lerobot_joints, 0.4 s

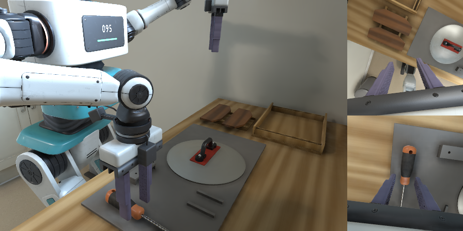R joints 87 65 -99 116 -96 80 -115, 399 -294 41, 0 0 -100, 23 97 0, 50. L joints 130 48 -105 96 118 -103 67, 431 257 321, 0 0 -100, 34 -94 0, 60. Torso joints 321. Base. Camera 600 -634 416, -31 87 -39, 94 35 3
{"right_j1.pos": 87.1, "right_j2.pos": 64.6, "right_j3.pos": -99.1, "right_j4.pos": 115.7, "right_j5.pos": -96.4, "right_j6.pos": 80.2, "right_j7.pos": -115.1, "right_grip.pos": 39, "left_j1.pos": 130.0, "left_j2.pos": 48.3, "left_j3.pos": -104.6, "left_j4.pos": 96.2, "left_j5.pos": 117.8, "left_j6.pos": -102.8, "left_j7.pos": 67.5, "left_grip.pos": 47, "t1.pos": 320.6, "forward.pos": 0.0, "left.pos": 0.0, "turn_left.pos": 0.0}

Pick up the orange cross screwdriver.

{"right_j1.pos": 84.9, "right_j2.pos": 64.0, "right_j3.pos": -100.1, "right_j4.pos": 115.1, "right_j5.pos": -98.6, "right_j6.pos": 77.8, "right_j7.pos": -114.7, "right_grip.pos": 39, "left_j1.pos": 130.0, "left_j2.pos": 48.3, "left_j3.pos": -104.6, "left_j4.pos": 96.2, "left_j5.pos": 117.8, "left_j6.pos": -102.8, "left_j7.pos": 67.5, "left_grip.pos": 47, "t1.pos": 320.7, "forward.pos": -0.1, "left.pos": 0.0, "turn_left.pos": 0.0}
